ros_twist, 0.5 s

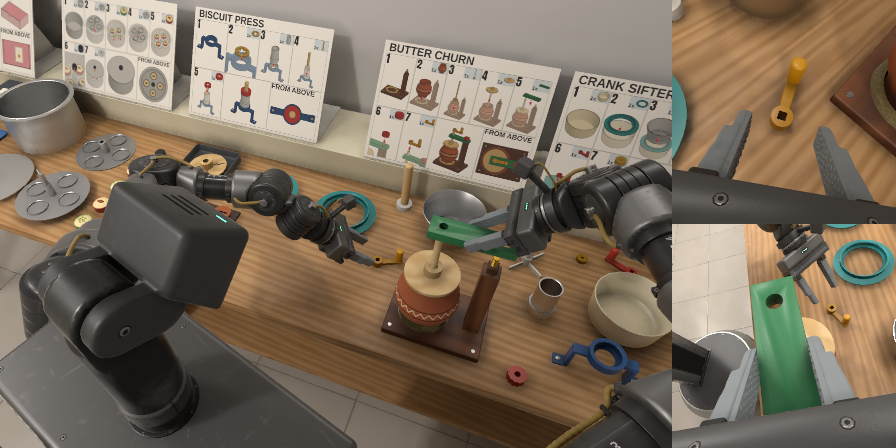R 577 -117 308, -20 70 -69, 96 27 0, 41. L 608 124 61, 53 -47 -70, -67 -74 -1, 56. Camera 5 -251 931, 54 41 -74, 60 -80 -1

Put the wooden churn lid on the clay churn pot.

right_twist: {linear: {x: 0.012, y: 0.007, z: -0.045}, angular: {x: 0.00, y: 0.00, z: 0.00}}
right_gripper: {position: 0.031}
left_twist: {linear: {x: 0.000, y: 0.000, z: 0.000}, angular: {x: 0.00, y: 0.00, z: 0.00}}
left_gripper: {position: 0.056}
